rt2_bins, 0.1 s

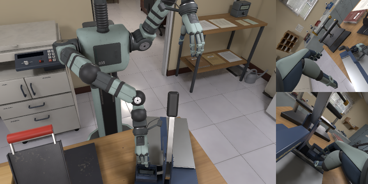R 656 32 63, 31 11 -94, 87 -44 23, 13, tips 12 21 105, 13 58 105, 5 36 63, -9 33 55. L 515 224 488, 0 0 -100, -100 0 0, 81, tips 13 10 103, 18 -89 104, 3 -89 105, -11 -90 102. Camera 1079 -165 812, -73 26 -63, 33 94 1

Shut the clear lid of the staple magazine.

0 127 128 132 128 128 128 213 128 127 128 128 129 128 128 128 128 128 128 128 128 128 128 128 128 128 0 128 128 128 128 128 128 128 128 128 128 128 128
